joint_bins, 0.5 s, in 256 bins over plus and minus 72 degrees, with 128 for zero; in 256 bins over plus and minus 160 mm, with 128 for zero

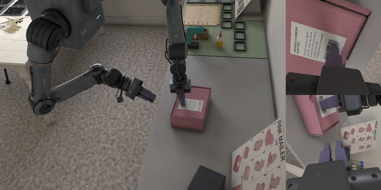R joints -20 15 -52 123 56 -27 -103, 376 -78 165, 88 4 -47, 47 2 88, 13. L joints 85 5 -123 79 -52 -4 85, 496 13 86, 11 -6 -99, -98 -17 -10, 0. Torso joints 609. Base. Camera 779 -989 1131, -32 65 -68, 93 35 -10

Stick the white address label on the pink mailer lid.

128 128 128 128 128 128 127 136 135 136 132 143 123 123 135 109 128 128 128 128
